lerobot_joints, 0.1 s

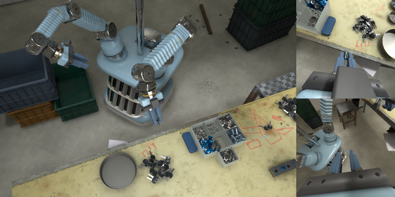R joints -16 32 10 57 24 109 85, 449 0 141, -48 57 -67, 76 64 0, 26. L joints 52 4 57 94 -58 73 74, 500 417 74, 31 50 -81, 86 -51 1, 15. Torso joints 251. Camera 942 622 1028, -46 -26 -85, -51 86 1
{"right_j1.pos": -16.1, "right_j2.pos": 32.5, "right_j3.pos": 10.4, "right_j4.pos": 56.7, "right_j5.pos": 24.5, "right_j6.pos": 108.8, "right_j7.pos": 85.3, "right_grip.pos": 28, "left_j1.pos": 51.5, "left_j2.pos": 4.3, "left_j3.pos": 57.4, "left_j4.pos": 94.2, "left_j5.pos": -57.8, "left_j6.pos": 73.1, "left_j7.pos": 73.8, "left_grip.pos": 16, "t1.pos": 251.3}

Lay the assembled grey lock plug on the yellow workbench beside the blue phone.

{"right_j1.pos": -16.1, "right_j2.pos": 32.5, "right_j3.pos": 10.4, "right_j4.pos": 56.6, "right_j5.pos": 24.5, "right_j6.pos": 108.9, "right_j7.pos": 85.3, "right_grip.pos": 28, "left_j1.pos": 51.0, "left_j2.pos": 8.4, "left_j3.pos": 58.8, "left_j4.pos": 92.5, "left_j5.pos": -62.9, "left_j6.pos": 82.2, "left_j7.pos": 86.2, "left_grip.pos": 11, "t1.pos": 251.2}
